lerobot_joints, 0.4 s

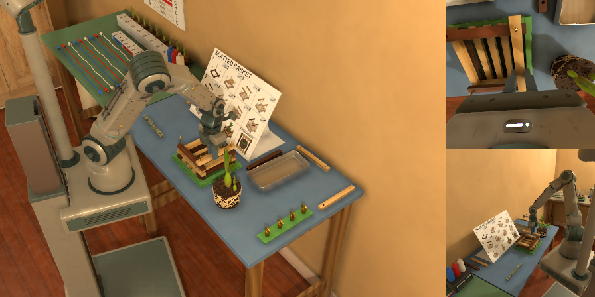R joints 48 30 55 130 -40 39 19, 432 -7 103, 0 1 -100, 29 -96 -1, 17. Torso joints 512. Base. Camera 54 -1263 1298, 24 71 -66, 94 -33 -2
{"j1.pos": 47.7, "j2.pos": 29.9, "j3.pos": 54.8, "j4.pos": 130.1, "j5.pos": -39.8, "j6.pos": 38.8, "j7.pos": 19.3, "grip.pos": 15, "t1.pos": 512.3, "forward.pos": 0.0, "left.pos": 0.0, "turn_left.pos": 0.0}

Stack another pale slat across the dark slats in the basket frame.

{"j1.pos": 45.9, "j2.pos": 31.3, "j3.pos": 52.7, "j4.pos": 130.5, "j5.pos": -42.3, "j6.pos": 37.2, "j7.pos": 21.4, "grip.pos": 0, "t1.pos": 512.7, "forward.pos": 0.0, "left.pos": 0.0, "turn_left.pos": 0.0}
